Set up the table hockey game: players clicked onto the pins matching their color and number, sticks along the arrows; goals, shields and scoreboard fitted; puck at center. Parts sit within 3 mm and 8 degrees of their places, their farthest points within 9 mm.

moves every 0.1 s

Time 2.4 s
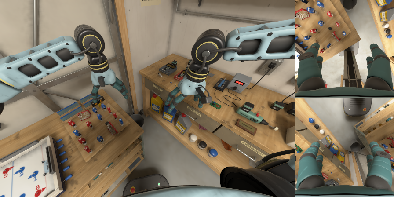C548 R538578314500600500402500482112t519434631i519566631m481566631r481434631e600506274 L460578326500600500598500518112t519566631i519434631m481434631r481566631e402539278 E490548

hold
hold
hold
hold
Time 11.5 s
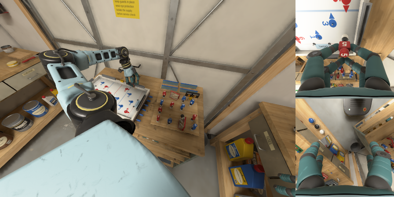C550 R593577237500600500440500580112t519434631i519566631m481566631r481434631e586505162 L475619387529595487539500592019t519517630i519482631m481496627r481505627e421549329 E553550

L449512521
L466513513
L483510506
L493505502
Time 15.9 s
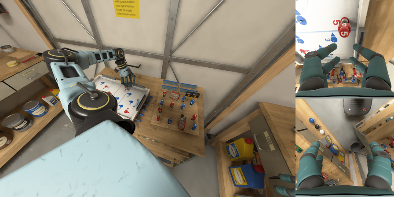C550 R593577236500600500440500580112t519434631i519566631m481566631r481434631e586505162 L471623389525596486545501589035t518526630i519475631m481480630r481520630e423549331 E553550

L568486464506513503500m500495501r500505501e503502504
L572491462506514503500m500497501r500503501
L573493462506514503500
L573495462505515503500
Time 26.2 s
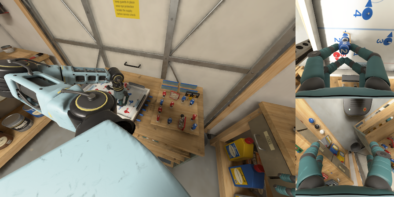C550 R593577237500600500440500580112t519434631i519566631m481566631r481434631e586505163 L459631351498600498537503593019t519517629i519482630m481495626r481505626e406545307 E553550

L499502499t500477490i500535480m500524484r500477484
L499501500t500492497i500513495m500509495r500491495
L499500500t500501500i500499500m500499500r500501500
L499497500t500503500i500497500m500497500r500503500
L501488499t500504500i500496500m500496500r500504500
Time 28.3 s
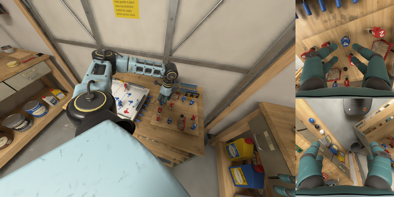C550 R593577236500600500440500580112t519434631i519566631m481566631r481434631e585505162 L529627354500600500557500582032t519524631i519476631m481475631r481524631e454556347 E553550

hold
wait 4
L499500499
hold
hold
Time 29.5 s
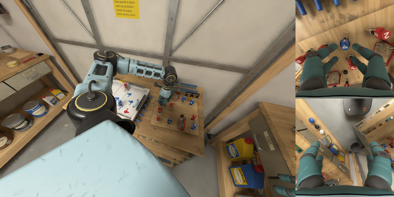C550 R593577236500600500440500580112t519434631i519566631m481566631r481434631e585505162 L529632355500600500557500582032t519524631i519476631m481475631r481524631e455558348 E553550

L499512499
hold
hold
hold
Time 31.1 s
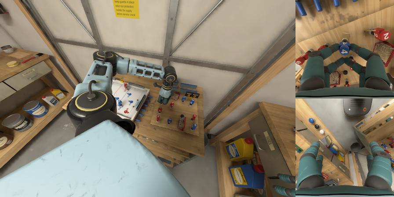C550 R593577236500600500440500580112t519434631i519566631m481566631r481434631e585505162 L528630355500600500557500582019t519517629i519482630m481495626r481504626e454558347 E553550

L478460502500498500500
L461457505500497500500
L442466509500495500500
L429478511500495500500
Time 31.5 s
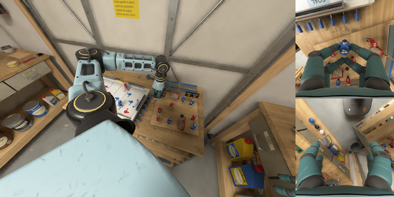C550 R593577236500600500440500580112t519434631i519566631m481566631r481434631e585505162 L515617357501600501554499584019t519517629i519482630m481495626r481504626e442553344 E553550

L422491512499494501500
L419499512499494501500
L419504512499494501500e447493455
L419507513500493501500e453494452
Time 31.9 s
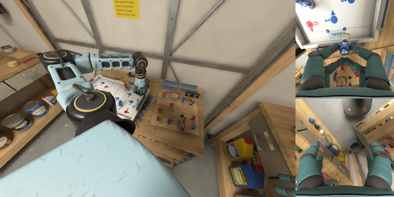C550 R593577236500600500440500580112t519434631i519566631m481566631r481434631e586505162 L491616361501600500549499587019t519517629i519482630m481495626r481504626e422549330 E553550

L419510512500493501500e460496452
L419512512500493501500
L421513512500494501500
L426514511500495501500
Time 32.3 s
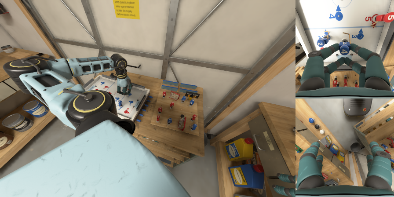C550 R593578237500600500440500580112t519434631i519566631m481566631r481434631e586505162 L464620365501600500542500591019t519517629i519482630m481495626r481504626e410548314 E553550

L442516508501496501500
L461516505501497501500i500545468m500529478
L480512502
hold
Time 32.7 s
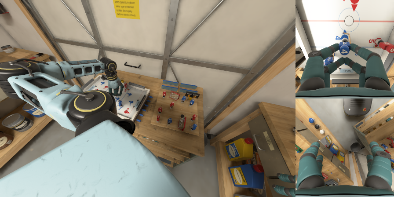C550 R593578237500600500440500580112t519434631i519566631m481566631r481434631e586505162 L448626368501600500538500592019t519517629i519482630m481495626r481504626e407547308 E553550

hold
hold
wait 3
L501499499
hold
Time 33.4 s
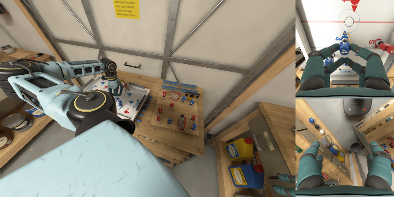C550 R593578237500600500440500580112t519434631i519566631m481566631r481434631e586505162 L448626368500600500538500593019t519517629i519482630m481495626r481504626e407547308 E553550

hold
hold
L500501498498500500500
L500503499497501501500
L500505499
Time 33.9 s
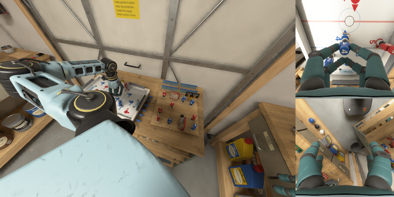C550 R593578237500600500440500580112t519434631i519566631m481566631r481434631e586505162 L448627368500600498538502592019t519517629i519482630m481495626r481504626e407547309 E553550

L500506499e501505503
L500507498e501504502
L500508498e501502502
L499509498e501500502
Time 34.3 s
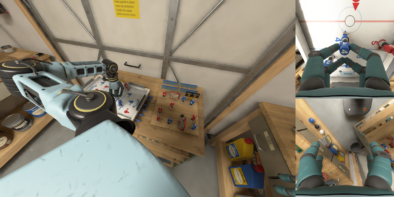C550 R593577237500600500440500580112t519434631i519566631m481566631r481434631e586505162 L448629368499600498539503592019t519517629i519482630m481495626r481504626e408547310 E553550

L500510499e502502504
L499510499
L500511499
L499514499
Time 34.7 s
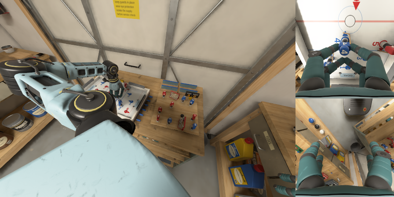C550 R593577237500600500440500580112t519434631i519566631m481566631r481434631e586505163 L448631369499600498539502592019t519517629i519482630m481495626r481504626e408547312 E553550

L499517499
L499516499
hold
L499509499i500543469m500529477
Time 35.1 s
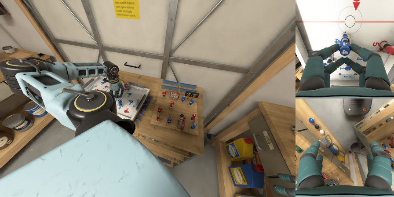C549 R593577237500600501440499580112t519434631i519566631m481566631r481434631e585505164 L448631370497600500539501592018t519518629i519483630m481495626r481504626e408547313 E553550

L499503500
L499502500
L500502499
hold
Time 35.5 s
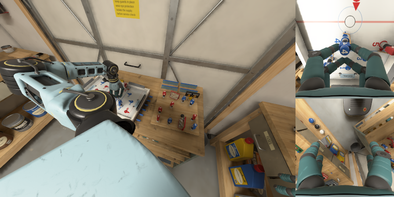C550 R593577237500600500440500580112t519434631i519566631m481566631r481434631e586505163 L448631368498600498539502592019t519518629i519483630m481495626r481504626e408547311 E553550

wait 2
L500502499t500484493i500525488m500516490r500484490
L500500499t499500500i500501500m500501500r500501500
L500499499t500502500i500498500m500498500r500502500
L500497499t500504500i500496500m500496500r500504500
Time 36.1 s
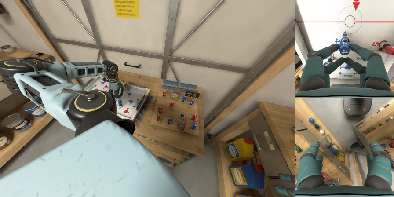C550 R593577237500600500440500580112t519434631i519566631m481566631r481434631e586505162 L448631368499600498539502592022t519519629i519481630m481494627r481507626e408547311 E553550

L503490498
L509481497500502500500
L527477493500506500500t500499500e501502503
L547478488500510499500t500498500
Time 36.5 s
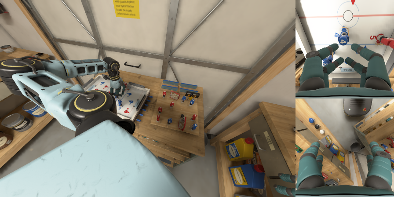C550 R593577237500600500440500580112t519434631i519566631m481566631r481434631e586505162 L453625367499600498542502591027t519521629i519478630m481491626r481509626e408546311 E553550

L564484485500514499500t500500501m500491503r500509503
L573489484500516499500t500502502i500498501m500488504r500512504
L576494483500517499500t500503502m500488504r500513504
L577497482500517499500m500491503
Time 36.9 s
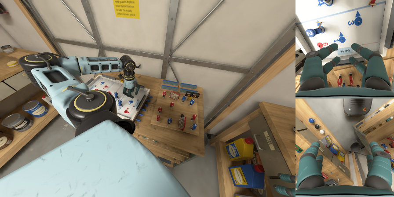C550 R593577237500600500440500580112t519434631i519566631m481566631r481434631e586505162 L474622363499600498556502583030t519523631i519477631m481481630r481518629e414548321 E553550

L577499482500517499500t500502500m500495501r500506501
L578500481500517499500i500499500r500503501
L578501482501516499500m500498500r500502501
L577502481501516499500
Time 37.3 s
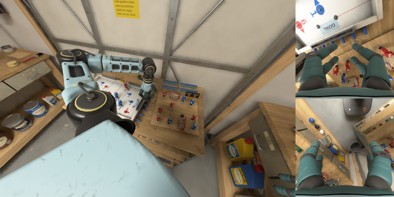C550 R593577237500600500440500580112t519434631i519566631m481566631r481434631e585505162 L504622357499600499573502568033t519525631i519476631m481476631r481524631e430551337 E553550

L577503482501517498500e564509534
L577504482500517498500
L576505483501517498500
L571506484501515499500
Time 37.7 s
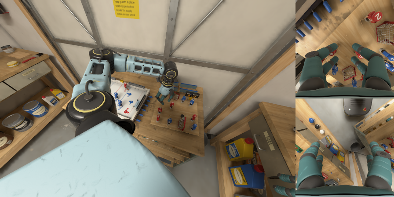C550 R593577236500600500440500580112t519434631i519566631m481566631r481434631e585505162 L530624351499600499585501552033t519525631i519476631m481476631r481524631e452555347 E553550

L558508486501513499500
L542509490501509499500
L523507494
hold
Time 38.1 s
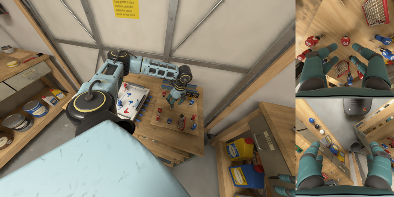C550 R593577236500600500440500580112t519434631i519566631m481566631r481434631e585505162 L544626348499600500590501543033t519525631i519476631m481476631r481524631e468557349 E553550

L501501499500501499500
hold
hold
hold
hold
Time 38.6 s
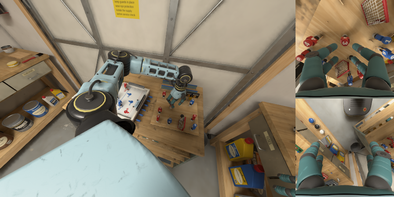C550 R593577236500600500440500580112t519434631i519566631m481566631r481434631e585505162 L544627348500600500590500543033t519525631i519476631m481476631r481524631e469558349 E553550

hold
L498499500
hold
hold
hold
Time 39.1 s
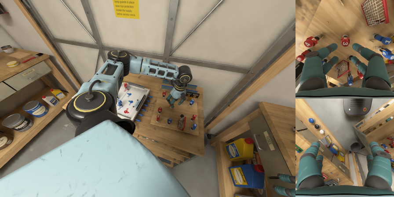C550 R593577236500600500440500580112t519434631i519566631m481566631r481434631e585505162 L544627348500600500590500543033t519525631i519476631m481476631r481524631e469558349 E553550

L500511500
L500522500
L500526500
L499521499
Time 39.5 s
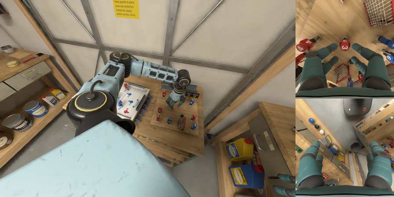C550 R593577236500600500440500580112t519434631i519566631m481566631r481434631e585505162 L544633348500600499590500543033t519525631i519476631m481476631r481524631e470560349 E553550

L499512499
hold
hold
hold
L500500499t500495500i500506500m500505500r500494500
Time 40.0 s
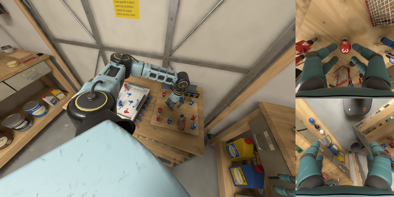C550 R593577236500600500440500580112t519434631i519566631m481566631r481434631e585505162 L544635348500600500590500543033t519525631i519476631m481476631r481524631e470561349 E553550

L500501500i500504500m500504500r500496500
Lt500491498i500514496m500514496r500486496
L499501499t500496500i500504500m500504500r500495500
L499501499t500501500i500499500m500503500r500496500
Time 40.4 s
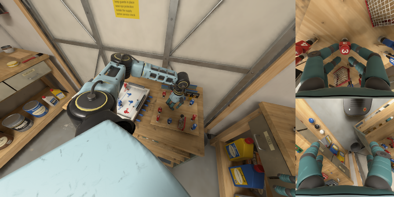C550 R593577236500600500440500580112t519434631i519566631m481566631r481434631e585505162 L544636348500600500590500543022t519520630i519481630m481485629r481515630e470561349 E553550

L499501499m500501502r500498502
Lm500502501r500498501
L499498499t500499500i500501500r500499500
L499490499t500486495i500521492m500519491r500481490
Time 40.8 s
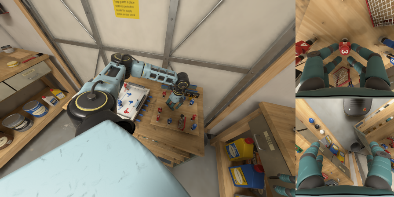C550 R593577236500600500440500580112t519434631i519566631m481566631r481434631e585505162 L544636348500600500590500543026t519521631i519479631m481485631r481514631e470561349 E553550

L498482500t500474488i500538479m500534478r500465477
L494475500t499469483i500544469m500539469r500460468
L486471501501498500500m500532475r500468474
L468470505501495500500i500544469m500532475r500468474
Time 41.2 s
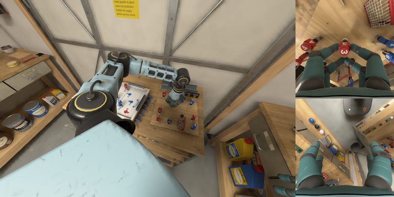C550 R593577236500600500440500580112t519434631i519566631m481566631r481434631e585505162 L543629349500600500590500543019t518517629i519482630m481495627r481504627e467559349 E553550

L451470508500492500500t500471484
L437474511500491500500
L429478512499489501500
L425483512499489501500
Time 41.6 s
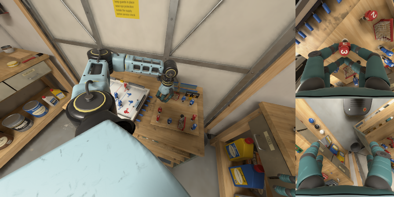C550 R593577236500600500440500580112t519434631i519566631m481566631r481434631e585505162 L524620352501600501585499552019t518517629i519482630m481495627r481504627e448554346 E553550

L424486512500488501500
L423488512500488501500
L423489512500488501500e440493457
L423490512500488501500e446496453
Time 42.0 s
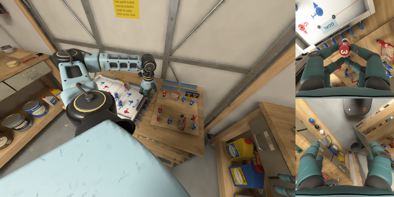C550 R593577236500600500440500580112t519434631i519566631m481566631r481434631e585505162 L499615356501600501577499564019t518517629i519482630m481495627r481504627e425550333 E553550

L423491512499488501500
L423491512499488501500
L422492512500488501500
L422492512500488501500e472497451
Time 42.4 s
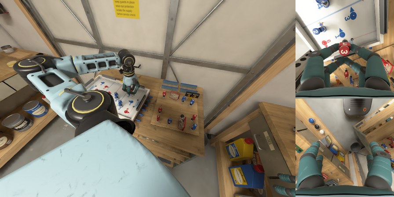C550 R593577237500600500440500580112t519434631i519566631m481566631r481434631e586505162 L473612361501600500568499574019t518517629i519482630m481495627r481504627e411549316 E553550

L422493512500488501500e479498456
L422493512500488501500e483499459
L422494512500488501500e488498466
L422496512500488501500e491498471
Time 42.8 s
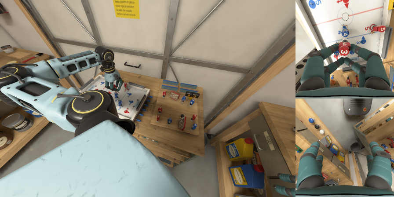C550 R593577237500600500440500580112t519434631i519566631m481566631r481434631e586505162 L447610365501600500557500582019t518517629i519482630m481495627r481504627e404549301 E553550

L422498513500488501500e494498478
L422504513501489501500t501471485i499544468e496500484
L424511512501489501500e498504493
L432524510500490501500i499544468
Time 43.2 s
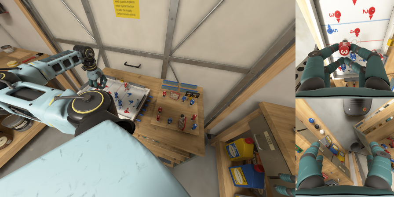C550 R593577237500600500440500580112t519434631i519566631m481566631r481434631e586505162 L421611370501600500545499589019t519517629i519482630m481495627r481504627e403549295 E553550

L444535508500491501500i499544468
L463538505i499544468
L480533503501497502500i499544468
L492521500i499544468
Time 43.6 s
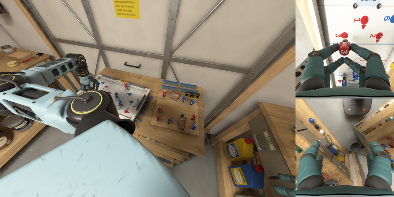C550 R593577237500600500440500580112t519434631i519566631m481566631r481434631e586505162 L406623372501600499538500593019t519517629i519482630m481495627r481504627e403552297 E553550

L498510499
hold
hold
hold
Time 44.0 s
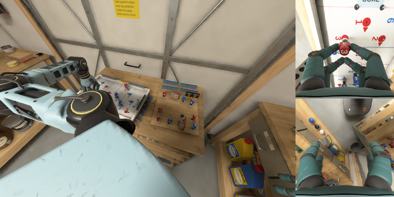C550 R593577237500600500440500580112t519434631i519566631m481566631r481434631e586505162 L406626372500600500538500593019t519517629i519482630m481495627r481504627e403552298 E553550

L500504499499502501500
L500508499497504502500e502505506
L500509499e502505507
L500508499
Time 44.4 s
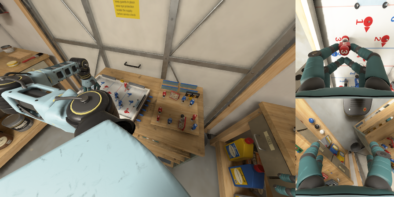C550 R593577237500600500440500580112t519434631i519566631m481566631r481434631e586505162 L405628372498600497541503591019t519517629i519482630m481495627r481504627e404553299 E553550

L500508500
L500508499
L500509499
L500510499
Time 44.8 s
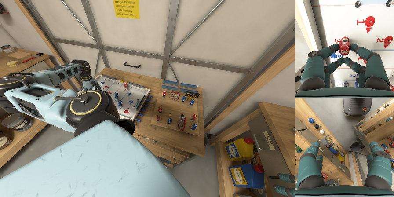C550 R593577237500600500440500580112t519434631i519566631m481566631r481434631e586505162 L405631372498600497541503591019t519517629i519482630m481495627r481504627e404554300 E553550

L500510499
L500513499
L500516499
L500518500t499471484i500543470
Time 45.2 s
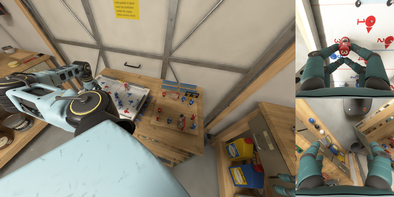C549 R593578237500600500440499580112t519434631i519566631m481566631r481434631e585505164 L405632373497600499541502591018t519517629i519483630m481495627r481504627e403554302 E553550

L499518500
L499517500
L499510500
L499504500
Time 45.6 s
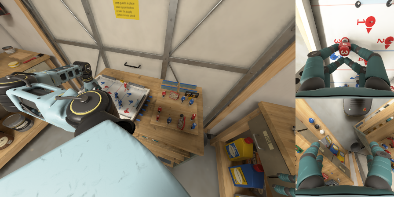C549 R593578237500600500440499580112t519434631i519566631m481566631r481434631e585505164 L405632373496600499541503591018t519517628i519483629m481495627r481504627e403554303 E553550

L499503500
hold
hold
L500504499
hold
